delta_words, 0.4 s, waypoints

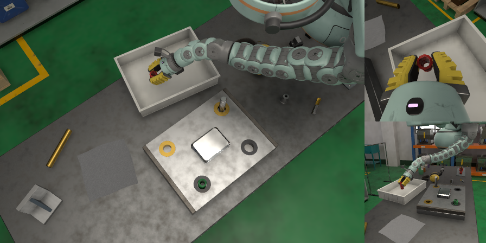R -133 1099 635, -78 62 -13, -16 1 99, 25. Camera 1159, -2 93 37, 100 2 0

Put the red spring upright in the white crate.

R down 38 close 20
